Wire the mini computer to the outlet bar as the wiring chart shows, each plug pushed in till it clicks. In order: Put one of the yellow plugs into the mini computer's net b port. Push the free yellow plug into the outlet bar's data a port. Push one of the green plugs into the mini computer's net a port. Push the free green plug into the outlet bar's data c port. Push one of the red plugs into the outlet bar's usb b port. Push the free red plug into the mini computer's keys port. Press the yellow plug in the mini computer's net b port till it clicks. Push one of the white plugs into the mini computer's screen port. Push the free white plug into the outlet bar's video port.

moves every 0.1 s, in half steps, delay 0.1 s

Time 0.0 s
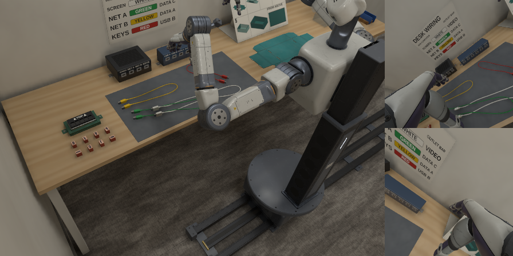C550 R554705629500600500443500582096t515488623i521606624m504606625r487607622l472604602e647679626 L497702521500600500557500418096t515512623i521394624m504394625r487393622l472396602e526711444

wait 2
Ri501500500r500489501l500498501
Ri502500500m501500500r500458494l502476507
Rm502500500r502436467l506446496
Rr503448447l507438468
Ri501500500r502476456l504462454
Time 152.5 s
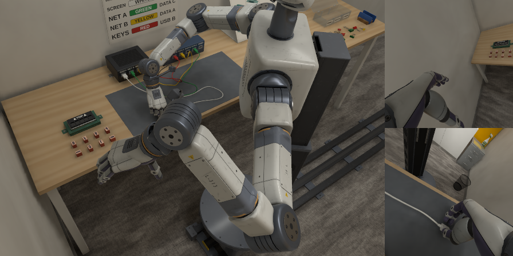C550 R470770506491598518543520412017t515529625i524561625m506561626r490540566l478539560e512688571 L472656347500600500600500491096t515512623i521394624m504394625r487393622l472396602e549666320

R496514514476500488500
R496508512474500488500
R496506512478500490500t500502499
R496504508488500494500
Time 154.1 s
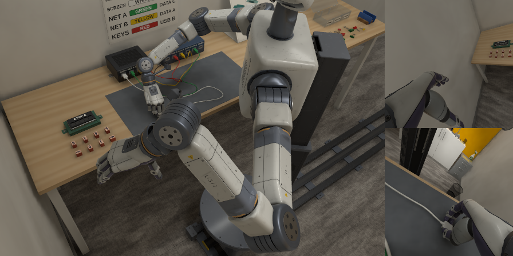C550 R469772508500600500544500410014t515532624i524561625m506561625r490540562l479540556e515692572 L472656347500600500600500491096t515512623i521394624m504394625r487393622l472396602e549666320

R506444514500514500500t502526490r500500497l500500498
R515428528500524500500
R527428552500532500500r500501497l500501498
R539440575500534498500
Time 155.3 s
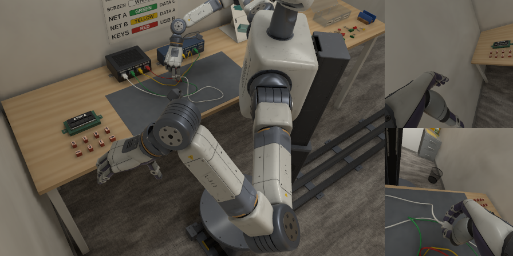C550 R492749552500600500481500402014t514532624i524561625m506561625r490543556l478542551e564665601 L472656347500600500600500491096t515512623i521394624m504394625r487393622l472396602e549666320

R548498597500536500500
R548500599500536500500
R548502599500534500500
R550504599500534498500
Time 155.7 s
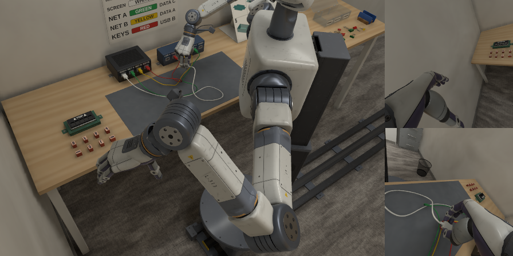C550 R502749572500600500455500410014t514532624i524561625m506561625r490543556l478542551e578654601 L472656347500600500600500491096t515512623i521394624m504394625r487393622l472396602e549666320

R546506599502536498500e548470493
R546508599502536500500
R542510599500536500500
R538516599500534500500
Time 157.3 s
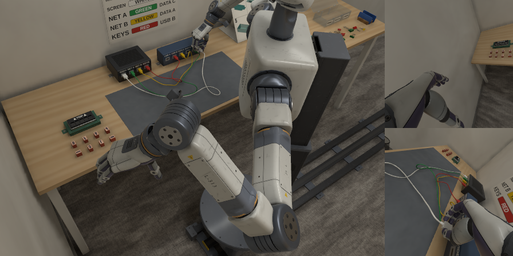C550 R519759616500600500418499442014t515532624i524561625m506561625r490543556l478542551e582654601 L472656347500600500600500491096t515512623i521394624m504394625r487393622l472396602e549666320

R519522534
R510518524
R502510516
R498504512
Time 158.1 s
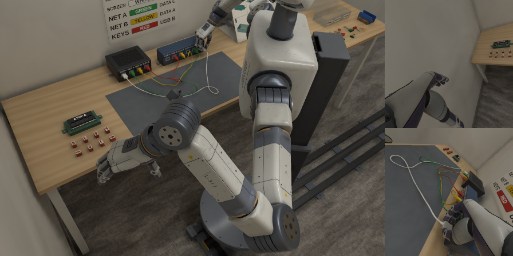C550 R521763625499600499419498442014t515532624i524561625m506561625r490543556l478542551e577658601 L472656347500600500600500491096t515512623i521394624m504394625r487393622l472396602e549666320

R494500506
R496500508500498500500
R496500510500496500500
hold
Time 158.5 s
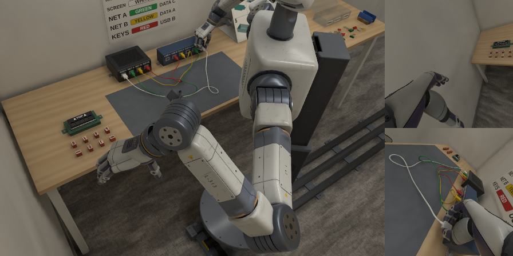C550 R521763626499600498420498441014t516532624i524561625m506561625r490543556l478542551e576659601 L472656347500600500600500491096t515512623i521394624m504394625r487393622l472396602e549666320

hold
R498500506
hold
hold
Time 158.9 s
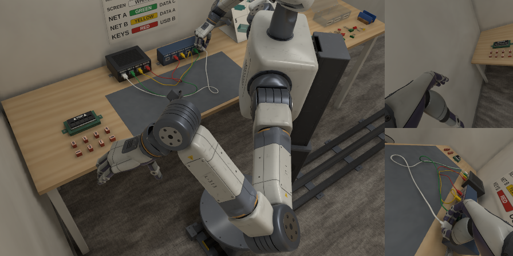C550 R521763626499600498420498440014t516532624i525562625m506561625r490543556l478542551e575659601 L472656347500600500600500491096t515512623i521394624m504394625r487393622l472396602e549666320

R496500508
R496500512500498500500
R496500514
R494502516502498500500
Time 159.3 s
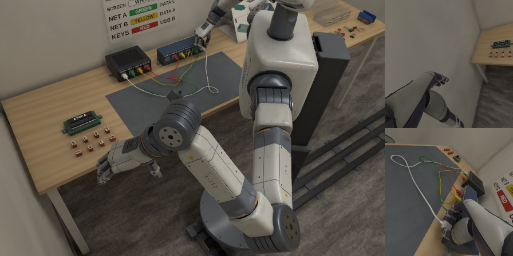C550 R520763627499600498421498439014t517532624i525562625m506561625r490543556l478542551e574660601 L472656347500600500600500491096t515512623i521394624m504394625r487393622l472396602e549666320

R494502516502498500500t500525490i497486495
R494502516
R494500514
R494500514
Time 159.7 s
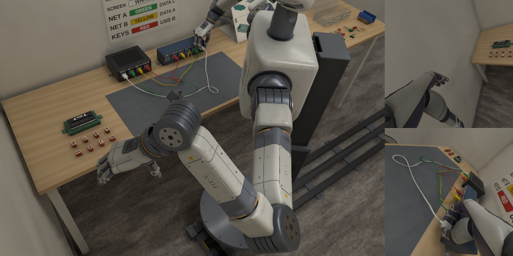C550 R520764628499600498422498438014t518533624i525562625m506561626r490543556l478542551e573661601 L472656347500600500600500491096t515512623i521394624m504394625r487393622l472396602e549666320

hold
Rt498525490
hold
R496500512
hold
R496500506502504502500
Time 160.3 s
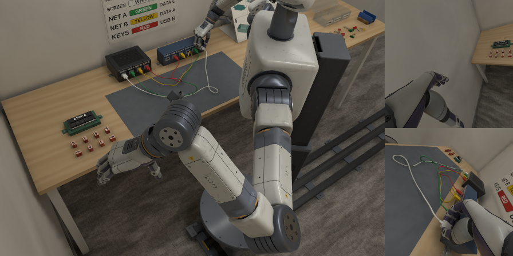C550 R520763628499600498422498438014t518533624i525562625m506561626r490543556l478542551e573661601 L472656347500600500600500491096t515512623i521394624m504394625r487393622l472396602e549666320

R498500500502508502500t497525490
R498500496502508500500
R500500494500508500500
hold
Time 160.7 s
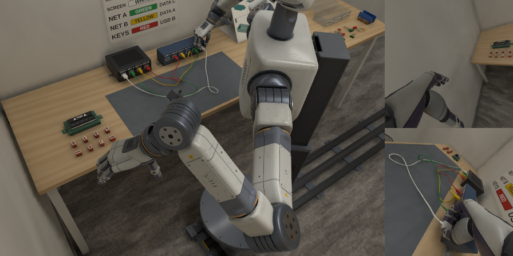C550 R520764627499600499419498442014t515532624i524562625m506561626r490543556l478542551e575659601 L472656348500600500600500491096t515512623i521394624m504394625r487393622l472396602e549666320

R498500496
R498500496
hold
Rt500520493i498490497m500491496
Rt500507498i499497499m500497499
Rt500499500i500501500m500501500
Rt500497500i500503500m500503500
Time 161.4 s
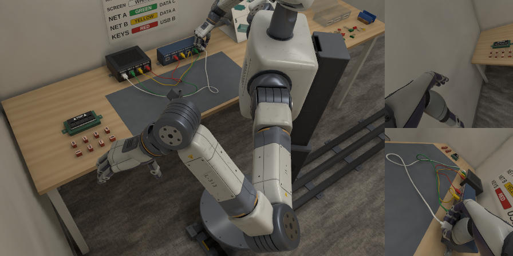C550 R520764627499600498418498443016t515530624i524562625m506562626r490543556l478542551e575659601 L472656347500600500600500491096t515512623i521394624m504394625r487393622l472396602e549666320

Rt500496500i501505500m500505500
Rt500496500i500506500m500506500r500498504l501498504
Ri500503500r500499503l500499503
Rm501505500r500498507l501498506
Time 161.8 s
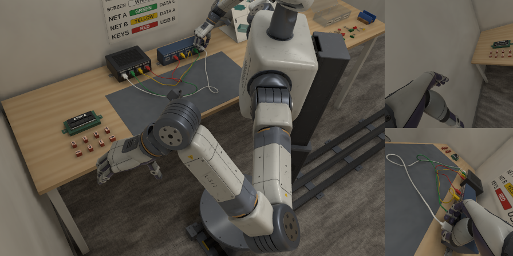C550 R520763627499600498418498442026t515526624i524568625m506566625r490542559l478540553e575659601 L472656347500600500600500491096t515512623i521394624m504394625r487393622l472396602e549666320

R500498500m501504500r500499504
R502482498r500500504l500500503
R504462494t500499500i500502500m500504500r500500502l500500502
R510446486m500501500r500500502l500500502
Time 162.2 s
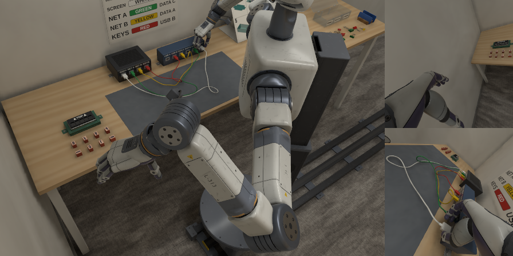C550 R520760626499600498418498442029t515525624i524568625m507570625r490541563l478540557e578656601 L472656348500600500600500491096t515512623i521394624m504394625r487393622l472396602e549666320

R516436474e558460491
R527432462m500499500r500500502e570452483
R533432455m500499500r500499501e574450477
R539436447r500499501e568444473
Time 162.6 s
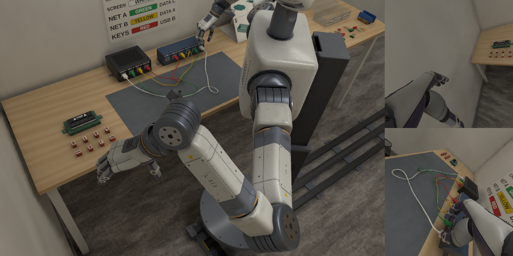C550 R526744617499600499418498442030t514525624i524569625m506570625r490541566l478539559e592646598 L472656347500600500600500491096t515512623i521394624m504394625r487393622l472396602e549666320

R539444443e561448471
R537456447
R529468459
R516484478
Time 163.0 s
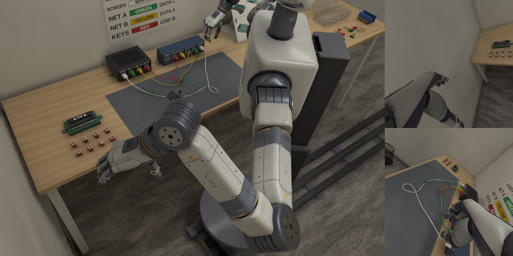C550 R533735607499600499418498443030t514524624i524569625m506570625r490540566l478539559e603636592 L472656347500600500600500491096t515512623i521394624m504394625r487393622l472396602e549666320

hold
hold
hold
hold
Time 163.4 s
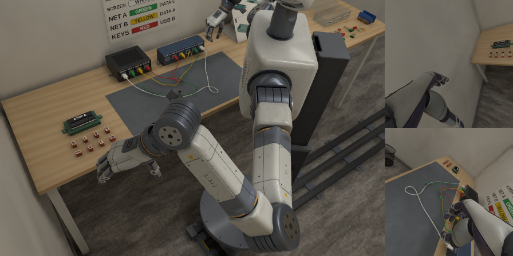C550 R533735607499600498418498442030t514524624i524569625m506570625r490540566l478539559e604636591 L472656348500600500600500491096t515512623i521394624m504394625r487393622l472396602e549666320

hold
hold
hold
hold
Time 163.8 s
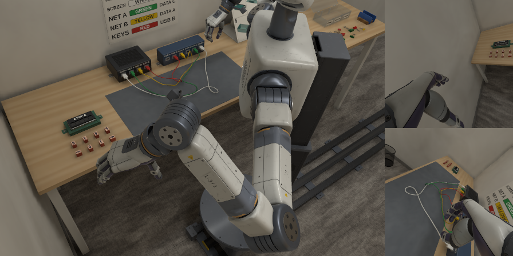C550 R533735607499600498418498442030t514524624i524569625m506570625r490540566l478539559e604636591 L472656347500600500600500491096t515512623i521394624m504394625r487393622l472396602e549665320

hold
hold
hold
hold
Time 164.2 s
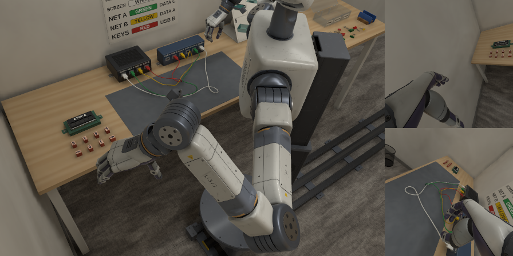C550 R533735607499600498418498442030t514524624i524569625m506570625r490540566l478539559e604636591 L472656347500600500600500491096t515512623i521394624m504394625r487393622l472396602e549665320

hold
hold
hold
hold
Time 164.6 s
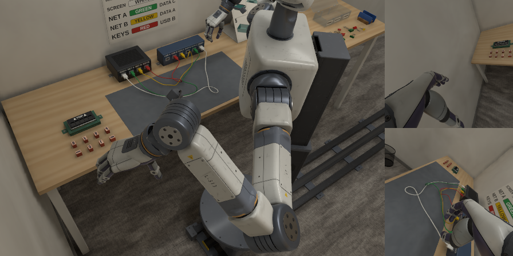C550 R533735607499600498418498442030t514524624i524569625m506570625r490540566l478539559e604636591 L472656347500600500600500491096t515512623i521394624m504394625r487393622l472396602e549665320

done
